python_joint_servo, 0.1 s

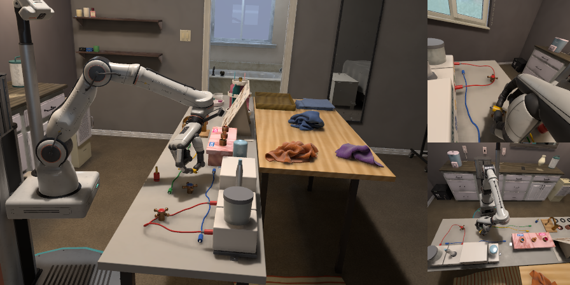R joints -4 25 87 -71 113 124, 600 -126 88, 22 -28 -94, -80 -60 0, 0, tips 25 51 154, 28 80 156, 9 64 89, -15 61 79, -31 60 72. Torso joints 350. Base. Camera 547 -1403 672, 9 94 -34, 100 -8 4
arm.servo_j([-0.072, 0.437, 1.520, -1.242, 1.971, 2.157])
arm.gripper.move(0.000)
arm.move_thumb(0.025, 0.051, 0.154)
arm.move_index(0.028, 0.080, 0.156)
arm.move_middle(0.009, 0.064, 0.089)
arm.move_ring(-0.015, 0.061, 0.079)
arm.move_little(-0.031, 0.060, 0.072)
torso.move(0.350)
base.move(0.000, 0.000, 0.000)

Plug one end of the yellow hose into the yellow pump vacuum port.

arm.servo_j([-0.048, 0.366, 1.631, -1.222, 1.790, 2.135])
arm.move_thumb(0.027, 0.066, 0.147)
arm.move_index(0.029, 0.065, 0.148)
arm.move_little(-0.031, 0.059, 0.072)
